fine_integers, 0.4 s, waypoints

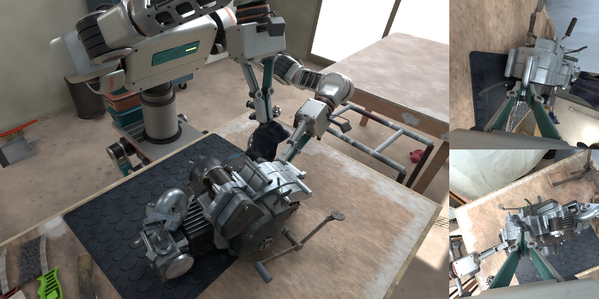R 781 -196 320, 35 -8 -93, -21 -98 0, 2. L 780 -69 115, 4 -85 -52, -9 -52 85, 17. Camera 1092 -624 654, -54 55 -64, 69 72 3
78140,-19603,31970,30340,-3167,5570,189,78043,-6886,11538,21186,-710,909,1654

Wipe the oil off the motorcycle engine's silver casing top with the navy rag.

78923,-15579,31976,30338,-3158,5666,0,78042,-6871,11438,21180,-907,1025,0
